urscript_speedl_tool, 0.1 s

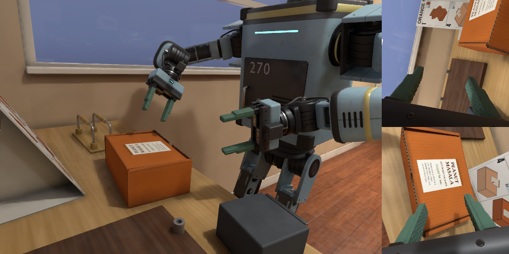R -96 175 696, -24 76 -61, -72 -56 -41, 60. L 92 167 501, -94 20 -29, 17 98 12, 70. Base. Camera 346, 2 29 96, 100 -7 0

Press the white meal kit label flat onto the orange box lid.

speedl(in_tool([-0.117, -0.006, -0.165, 0.00, 0.00, 0.00]), a=5) # right
rq_move(94) # right
speedl(in_tool([0.000, 0.000, 0.000, 0.00, 0.00, 0.00]), a=5) # left
rq_move(94) # left
set_base([0.000, 0.000, 0.00])
